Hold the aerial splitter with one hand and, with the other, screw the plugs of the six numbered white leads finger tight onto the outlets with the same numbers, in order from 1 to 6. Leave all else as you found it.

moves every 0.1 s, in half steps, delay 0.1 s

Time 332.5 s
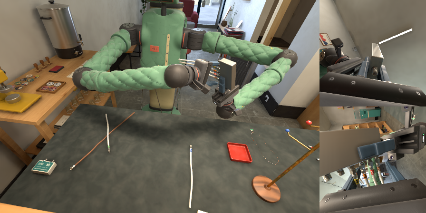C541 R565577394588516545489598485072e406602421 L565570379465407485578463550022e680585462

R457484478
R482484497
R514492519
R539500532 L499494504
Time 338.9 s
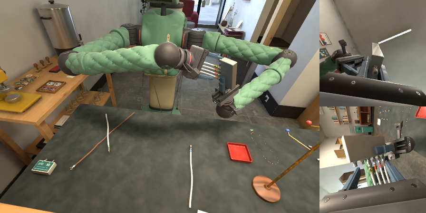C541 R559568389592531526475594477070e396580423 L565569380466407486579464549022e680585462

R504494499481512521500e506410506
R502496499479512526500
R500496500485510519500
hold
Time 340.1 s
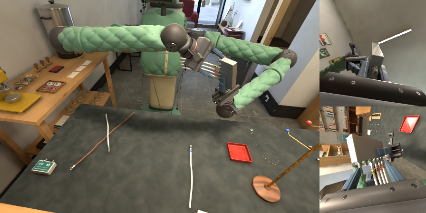C541 R560567388586551509455583467070e396556426 L565569379466407486579464549022e680585462

hold
hold
hold
R499496503505496494500
R498494501511494488500
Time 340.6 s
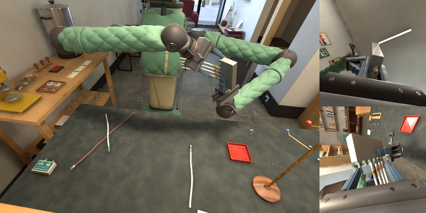C541 R561567388586551509455583467070e396556426 L565569379466407486579464549022e680585462

R497496499514492485500
R498494501516492484500
R497496505519490479500
R494496508521486474500
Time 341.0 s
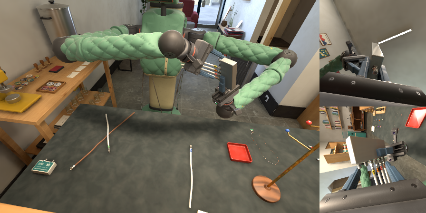C541 R561567387589542517464589473070e396568424 L565569379466407486579464549022e680585462

R490508507519480475500
R485520507517476480500
R485530507516474484500
R488528508515474487500
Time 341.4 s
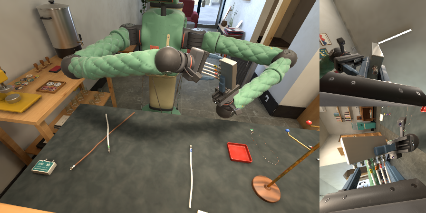C541 R559569388591524534481596482070e399589422 L565569379466407486579464549022e680585462

R513520521
R540512533503494497500
R556506543
R552510538
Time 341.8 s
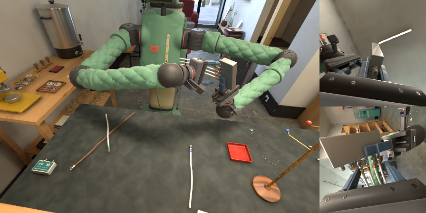C541 R562574392588516545489598487070e405600421 L565569379466407486579464549022e680585462

R533512519
R508512499
R477504480
R452492469
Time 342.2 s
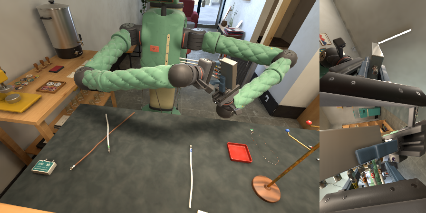C541 R569577396588516546489598487071e409601420 L565569379466407486579464549022e680585462

R440486462
R443486466
R460484479
R482484497
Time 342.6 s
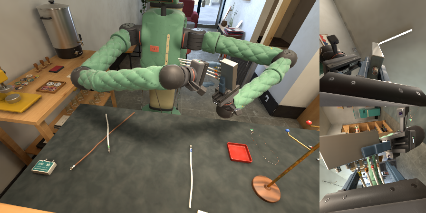C541 R560575390587517546489598486071e404601421 L565570379465407485578463550022e680585462

R516490518
R539500532
R554506539
R551508536
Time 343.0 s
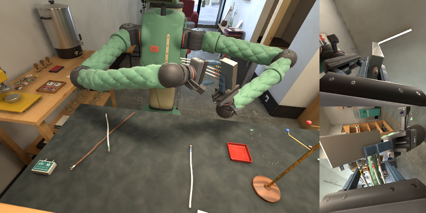C541 R562574392588516546489598486070e405600421 L565569379466407486579464549022e680585462

R531510519
R509512501
R477504482
R455494470
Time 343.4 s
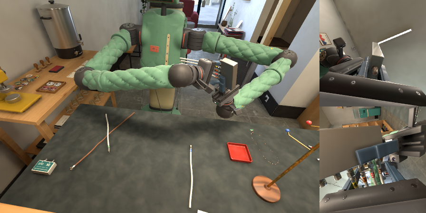C541 R569577396588516546489598487071e410601420 L565570379466407486579463549022e680585462

R440488462
R440486464
R458484480
R482484497
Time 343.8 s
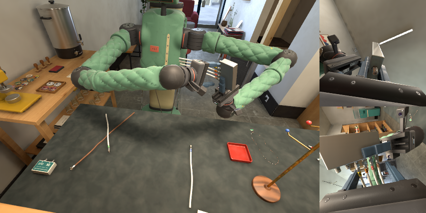C541 R560575390587517546489598486071e405601421 L565570379465408484578462550022e680585462

R514490519
R540500533
R555506541
R552508538
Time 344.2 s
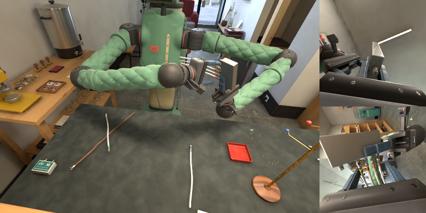C541 R562574392588516546489598487070e405601421 L565569379466407486579464549022e680585462

R531510519
R509512501
R475502481
R452494469
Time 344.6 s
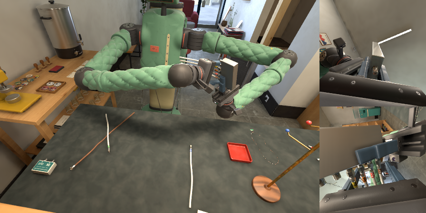C541 R569577396588516546489598487071e410602420 L565570379466407486579463549022e680585462

R440488462
R441486466
R460484481
R483482499
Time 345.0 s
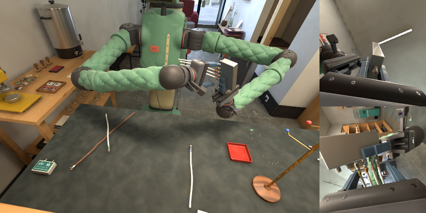C541 R560575390587517546489598486071e405602421 L565570379465407485578463550022e680585462

R515490520
R540500533
R555506541
R551508536
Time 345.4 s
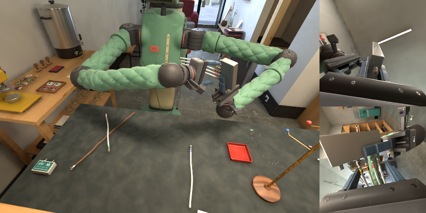C541 R562574392588516546489598487070e405601421 L565569379466407486579464549022e680585462

R534510521
R508512499
R477504480
R457494472
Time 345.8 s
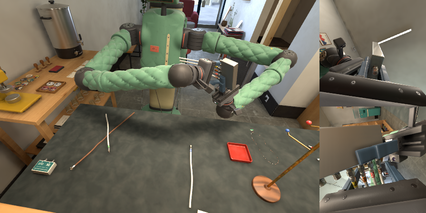C541 R569577396588516546489598487071e410602420 L565570379466407486579463549022e680585462

R462492479
Re498502501
R496498499
hold
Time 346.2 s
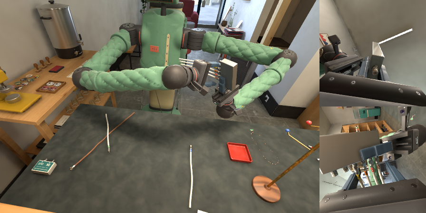C541 R564576392588516546489598486072e407602421 L565570379465407486578463550022e680585462

hold
hold
R491498499
R475494487
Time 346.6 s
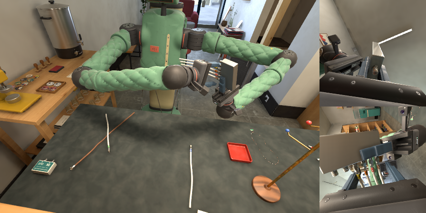C541 R564576392588516546489598486071e407601421 L565570379465407485578463550022e680585462

R457488476
R465476482500506500500
R481464493500512500500
R499464503495514504500
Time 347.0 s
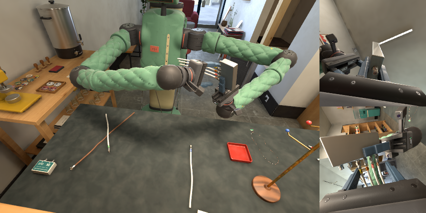C541 R559574389588517545488598486070e403600422 L565569379465407485578463550022e680585462

R503476503490514509500
R504482501487516512500
R502484499488516514500
R504486501486514515500
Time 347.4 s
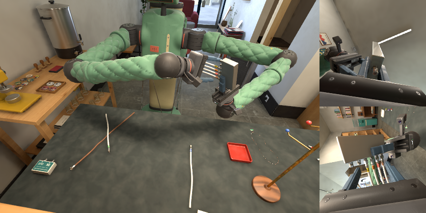C541 R559569388591524534482597482070e399590422 L565569379466407486579464549022e680585462

R504488499486512515500
R504490501486512515500
R503490501486512515500
R502492499481512521500
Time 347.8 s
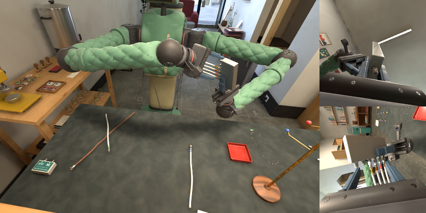C541 R560568388590536523470592476070e397575423 L565569379466407486579464549022e680585462

R502496499479512526500
R503498501485508519500
hold
R496500501
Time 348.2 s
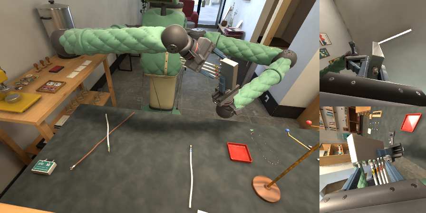C541 R561567387586551511455583468070e397557425 L565569380466407486579464549022e680585462

hold
hold
hold
hold
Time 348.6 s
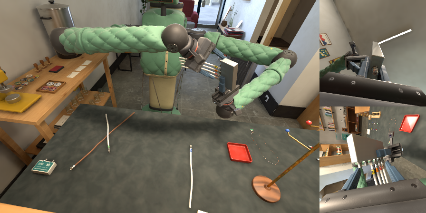C541 R561567387585551511454583468070e397557426 L565569379466407486579464549022e680585462

hold
hold
hold
R499496498494498514460
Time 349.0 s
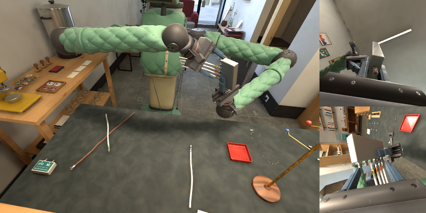C541 R561567387585551511454583468070e397557426 L565569379466407486579464549022e680585462

R499498496488498529460
R502494499482500537460
R499498503480502536467
R497496503479502534500
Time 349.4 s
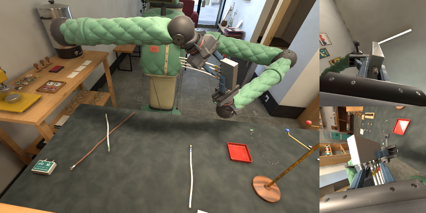C541 R561568386576565507442572462032e402545427 L565569379466407486579464549022e680585462

R492498501479502534500
R494498500479500534500
R496498501479500534500
R496498501479502534500
